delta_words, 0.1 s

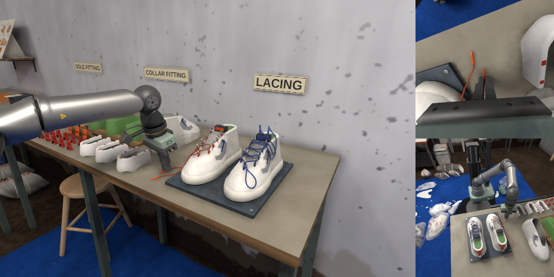R -130 360 689, 15 98 14, -69 0 72, 3. Base. Camera 374, 0 36 93, 100 0 0

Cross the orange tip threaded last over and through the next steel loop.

R right 1 up 20 tipaway 0 close 3
